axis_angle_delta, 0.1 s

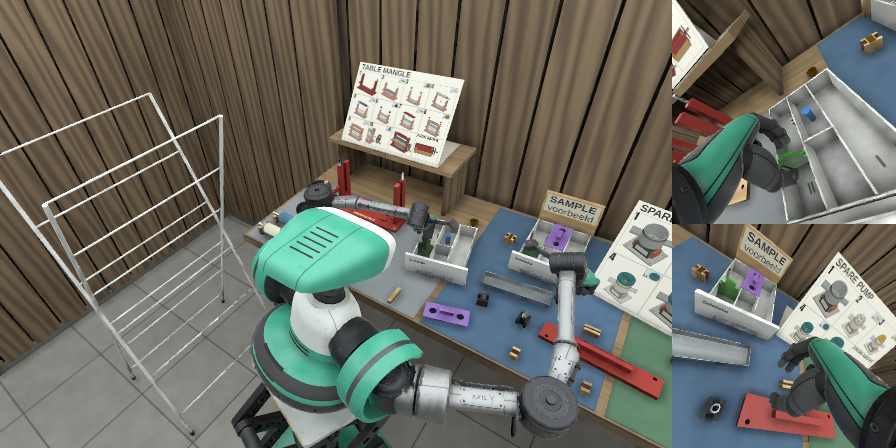R 644 -272 128, 0 -1 -100, 100 0 0, 40, tips 15 19 125, 24 74 125, 6 74 125, -10 40 66, -22 39 59. L 567 164 63, 3 2 -100, -83 -56 -4, 40, tips 15 -19 125, 23 -74 126, 7 -74 126, -10 -41 65, -21 -39 58. Base. Camera -230 -565 1022, 40 66 -63, 82 -57 -7

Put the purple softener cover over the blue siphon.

right gripper: 4.0; thumb: 0.0 0.0 0.0; index: 0.0 -0.1 0.0; middle: 0.0 -0.1 0.0; ring: 0.0 0.1 -0.1; little: 0.0 0.0 0.0
left position: 0.0 0.0 0.2; gripper: 4.0; thumb: 0.0 0.0 0.0; index: 0.0 0.0 0.0; middle: 0.0 0.0 0.0; ring: 0.0 0.0 0.1; little: 0.0 0.0 0.2
